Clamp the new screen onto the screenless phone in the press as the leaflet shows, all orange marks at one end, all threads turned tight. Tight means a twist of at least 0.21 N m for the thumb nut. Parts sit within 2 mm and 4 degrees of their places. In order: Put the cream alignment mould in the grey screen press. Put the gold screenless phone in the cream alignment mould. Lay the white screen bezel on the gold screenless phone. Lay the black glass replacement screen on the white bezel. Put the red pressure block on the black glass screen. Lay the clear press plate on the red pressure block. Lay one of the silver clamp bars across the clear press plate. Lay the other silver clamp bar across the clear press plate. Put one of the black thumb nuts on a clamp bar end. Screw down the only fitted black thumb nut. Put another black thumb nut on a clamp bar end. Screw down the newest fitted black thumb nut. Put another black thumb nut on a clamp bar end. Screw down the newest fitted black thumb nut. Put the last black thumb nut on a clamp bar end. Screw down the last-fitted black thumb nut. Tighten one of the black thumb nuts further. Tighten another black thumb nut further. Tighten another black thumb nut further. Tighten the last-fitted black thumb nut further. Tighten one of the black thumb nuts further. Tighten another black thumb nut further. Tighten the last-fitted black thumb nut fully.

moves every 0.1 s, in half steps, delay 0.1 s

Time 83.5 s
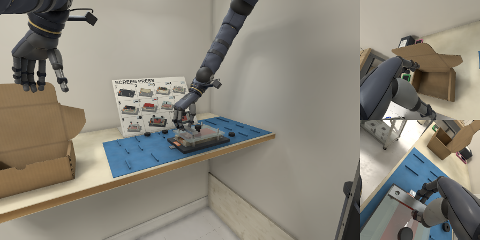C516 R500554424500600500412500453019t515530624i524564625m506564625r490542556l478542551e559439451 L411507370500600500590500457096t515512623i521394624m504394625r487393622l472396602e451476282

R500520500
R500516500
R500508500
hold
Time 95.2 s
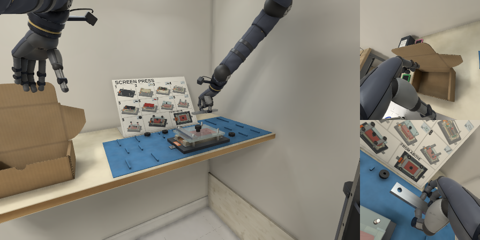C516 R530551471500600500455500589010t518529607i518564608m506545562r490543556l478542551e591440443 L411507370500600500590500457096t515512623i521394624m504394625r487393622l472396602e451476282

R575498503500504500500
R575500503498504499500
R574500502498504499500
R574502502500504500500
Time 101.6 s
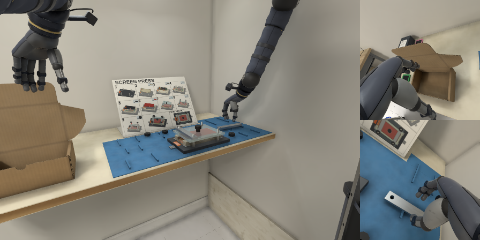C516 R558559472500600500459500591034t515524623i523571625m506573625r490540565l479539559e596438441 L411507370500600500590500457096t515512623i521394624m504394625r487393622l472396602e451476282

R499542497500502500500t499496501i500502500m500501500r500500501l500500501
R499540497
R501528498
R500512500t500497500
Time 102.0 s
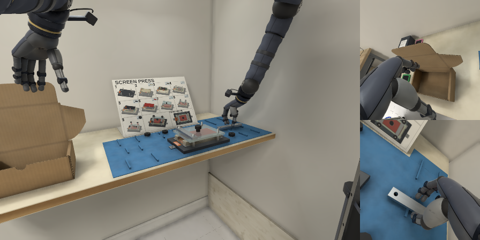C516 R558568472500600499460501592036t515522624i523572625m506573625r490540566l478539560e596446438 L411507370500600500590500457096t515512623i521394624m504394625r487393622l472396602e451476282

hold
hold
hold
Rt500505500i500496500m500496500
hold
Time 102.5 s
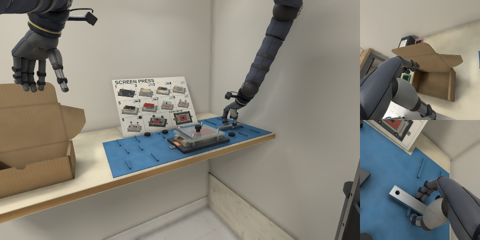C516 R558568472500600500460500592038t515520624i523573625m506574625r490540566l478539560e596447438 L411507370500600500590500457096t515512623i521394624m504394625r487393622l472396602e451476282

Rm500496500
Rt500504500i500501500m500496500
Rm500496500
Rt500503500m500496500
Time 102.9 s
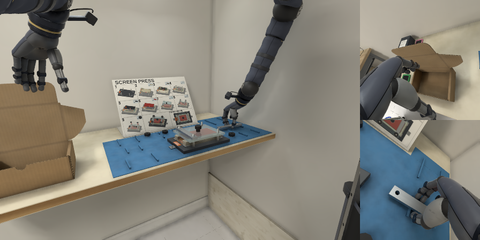C516 R558568472500600500460500592028t515526624i523570625m506568625r490540566l478539560e596447438 L411507370500600500590500457096t515512623i521394624m504394625r487393622l472396602e451476282

Rt500504500m500496500
Ri500501500m500496500
Rt500501500m500501500
Rt500505499i500497500m500497499r500500499l501500499
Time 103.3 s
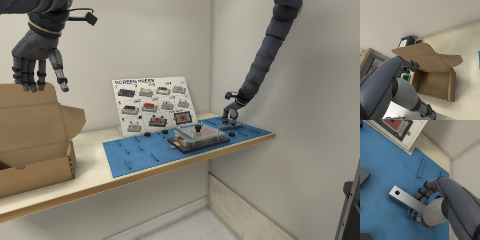C516 R558568472500600500460500592025t515529624i523572625m506565626r490540566l478539560e596447438 L411507370500600500590500457096t515512623i521394624m504394625r487393622l472396602e451476282

Rt501514496i500493499m500493497r500500497l501500497
Rt502520493i499490498m500489496
Rr500500497l501500497
Ri499490497m500487495r500500497l501500497
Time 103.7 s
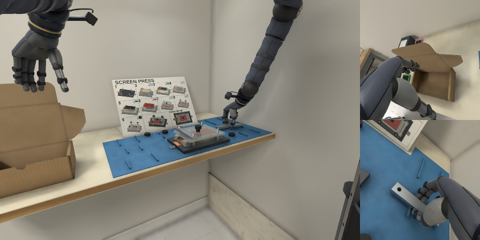C516 R558568472500600500460500592019t517533623i523569625m506566625r490540563l479539557e596447438 L411507371500600500590500457096t515512623i521394624m504394625r487393622l472396602e451476282

Rt499516495i499491498
Rt499515495r500500497l500500498
Rr500501497l500500498
hold
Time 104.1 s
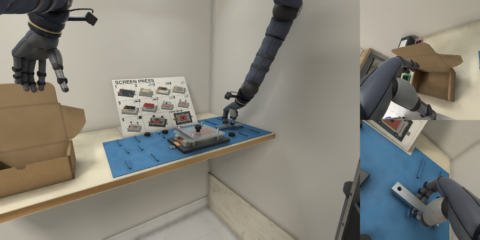C516 R558568472500600500460500592019t517533623i523569625m507566625r490540559l479539554e596447438 L411507370500600500590500457096t515512623i521394624m504394625r487393622l472396602e451476282

Rr500501498l500501498e517508485
R501500496e530516474
Re533518469
Rt498516495r500501499l500501499e532522466
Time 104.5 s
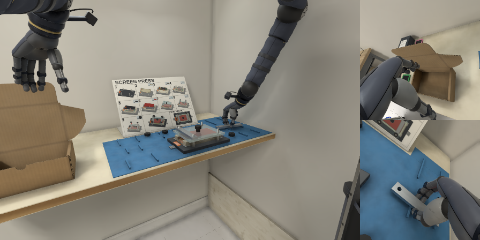C516 R558568472500600500460500592019t517533623i523569625m507565625r490541558l479540552e601449433 L411507370500600500590500457096t515512623i521394624m504394625r487393622l472396602e451476282

Re530524463
Re529524461
Rr499501499l500501499e524528461
Re523528460
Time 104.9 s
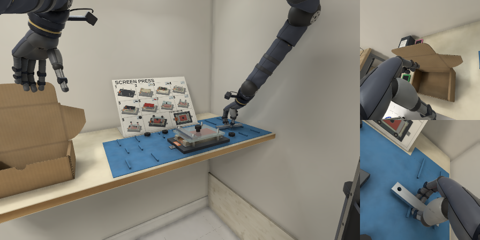C516 R558568472500600500460500592019t517533624i523569625m507565625r490542557l478541551e607455425 L411507370500600500590500457096t515512623i521394624m504394625r487393622l472396602e451476282

Re521528459
Re518528459
Re514530459
Re511530459
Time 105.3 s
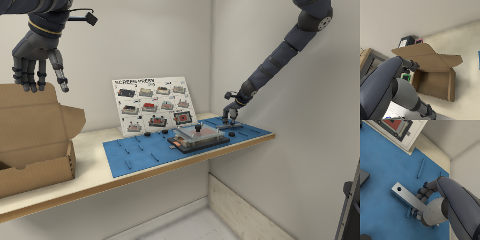C516 R558568472500600500460500592019t517533624i523569625m507565625r490542556l478542551e610461417 L411507371500600500590500457096t515512623i521394624m504394625r487393622l472396602e451476282

Re508530460
Rt497515495r500501500e505530457
Re502532458
Re498534457
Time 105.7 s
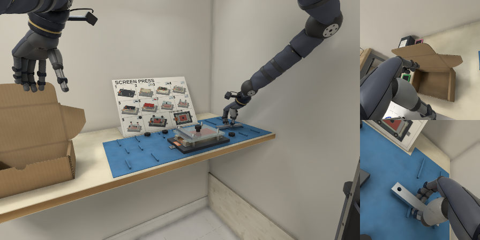C516 R558568472500600500460500592019t516533624i523569625m507565625r490543556l478542551e611467408 L411507371500600500590500457096t515512623i521394624m504394625r487393622l472396602e451476282

Re496534456
R499500497e491536456
Re485538454
Re482538452
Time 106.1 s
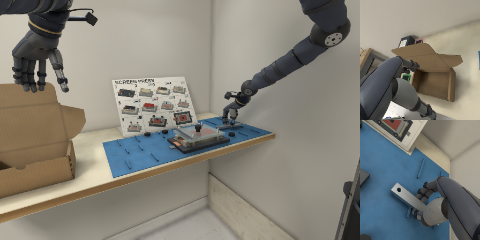C516 R558568472500600500461500592019t516533624i523568625m507566625r490543556l478542551e609475398 L411507371500600500590500457096t515512623i521394624m504394625r487393622l472396602e451476282

Re475540452
Re474538456
hold
hold
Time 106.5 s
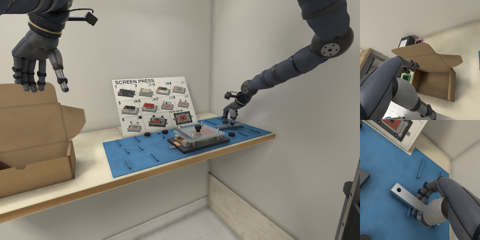C516 R558568472500600500461500592019t515533624i523568625m507566625r490543556l478542551e605482391 L411507370500600500590500457096t515512623i521394624m504394625r487393622l472396602e451476282

hold
Re490510486
Re474524470
Re464532464
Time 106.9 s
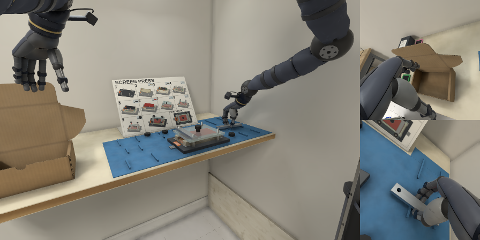C516 R558568472500600500461500592019t515533624i523568625m507566625r490543556l478542551e602485388 L411506371500600500590500457096t515512623i521394624m504394625r487393622l472396602e451476282

Re455536462
R499500497e450536464
Re445534467
Re440532471
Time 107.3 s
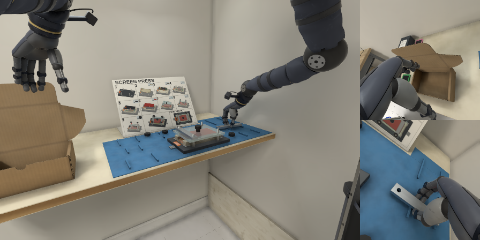C516 R558568472500600500461500592019t515533624i523568625m507566625r490543556l478542551e592492380 L411507370500600500590500457096t515512623i521394624m504394625r487393622l472396602e451476282

Re451522479
Ri500492498m499486494
hold
hold
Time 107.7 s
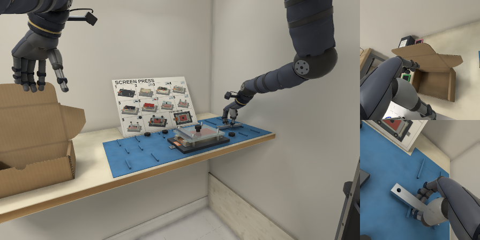C516 R558568472501600500461500592019t515533624i524568625m506565625r490543556l478542551e586495377 L411507371500600500590500457096t515512623i521394624m504394625r487393622l472396602e451476282

R501470496
R499438494500498500500
R496414495502492501500e546480493
R491410489499484502500t500517494i499495498e559472502
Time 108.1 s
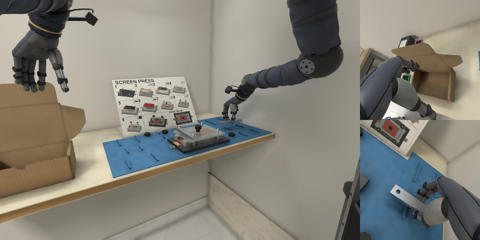C516 R558557471500600501458500591019t514532624i524566625m506565625r490543556l478542551e591493375 L411507370500600500590500457096t515512623i521394624m504394625r487393622l472396602e451476282

R479436478499468502500e559470509
R468468469500454500500
R464488464500448500500
R464496464500446500500
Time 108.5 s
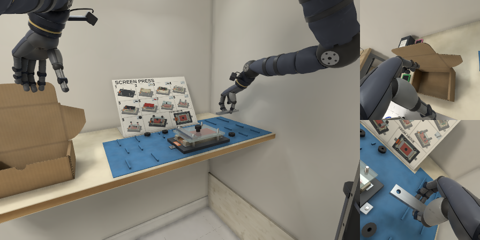C516 R552548465500600500433500574019t514531624i524566624m506565625r490543556l478542551e603486378 L411507370500600500590500457096t515512623i521394624m504394625r487393622l472396602e451476282

R465500462499444502500
R465500462499444502500
R464500464500446500500
R464500464500446500500e507484536
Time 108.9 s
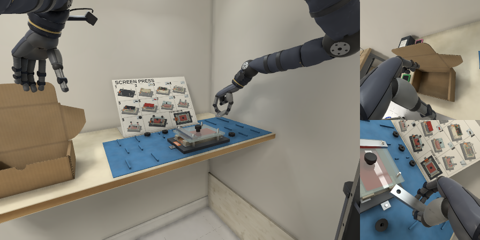C516 R544548457501600501408500540019t514531624i524566624m506565625r490543556l478542551e609480386 L411507370500600500590500457096t515512623i521394624m504394625r487393622l472396602e451476282

R464500464499446502500e500488536
R465500462499446502500t502517494i500496499e497490539
R465498462500446500500e495492540
R465498462500446500500
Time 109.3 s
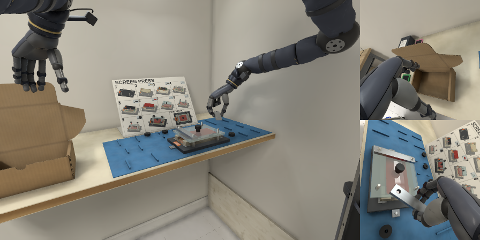C516 R536548448500600501400500500019t515532624i524566624m506565625r490543556l478542551e609478394 L411507370500600500590500457096t515512623i521394624m504394625r487393622l472396602e451476282

R464500464499446502500
R464502464497448501500
R469508467498454499500
R476514474500462500500
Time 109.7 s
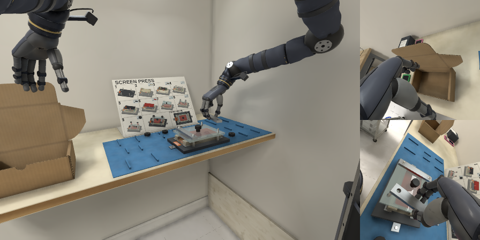C516 R529549441500600500408500462019t516532624i524566624m506565625r490543556l478542551e605477403 L411507370500600500590500457096t515512623i521394624m504394625r487393622l472396602e451476282

R486518485500478500500
R496520495
R501512498
R501504498
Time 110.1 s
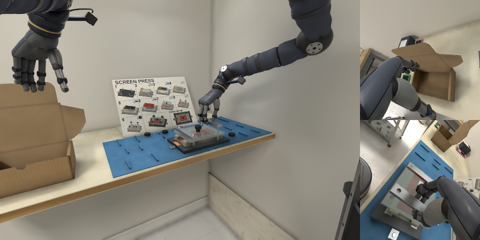C516 R527552439500600500412500453019t516532624i524566624m506565625r490543556l478542551e602478404 L411507370500600500590500457096t515512623i521394624m504394625r487393622l472396602e451476282

hold
hold
R500502500499492502500
R500506500501486503500
R499510502502490501500
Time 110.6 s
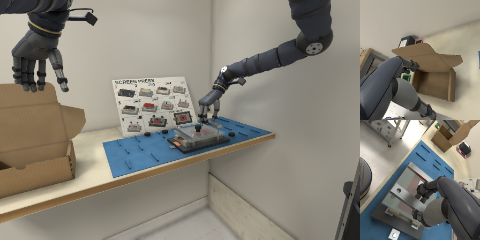C516 R527553439500600500414500449019t516532624i524566624m506565625r490543556l478542551e601478405 L411507370500600500590500457096t515512623i521394624m504394625r487393622l472396602e451476282

R500512500
R501516498
R501520498
R498514499
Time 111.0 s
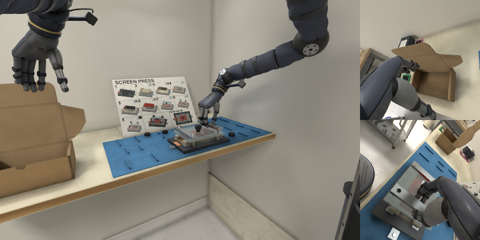C516 R527556439499600500415500447019t516532624i524566624m506565625r490543556l478542551e599480405 L411507370500600500590500457096t515512623i521394624m504394625r487393622l472396602e451476282

R500508500
hold
hold
Rt500513496i499496499m500490496
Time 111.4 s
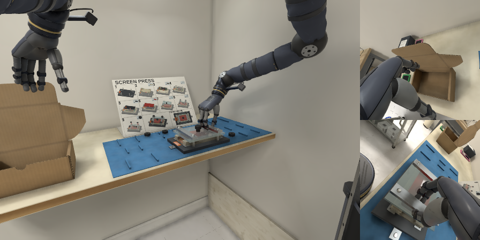C516 R527558439499600500415500447019t516532624i524567624m506565625r490543556l478542551e599480405 L411507370500600500590500457096t515512623i521394624m504394625r487393622l472396602e451476282

Rt500504499i500499500m500496499
Rt500499500i500501500m500501500
Rt500498500i500502500m500502500
Rt500498500i500503500m500502500
Ri500502500
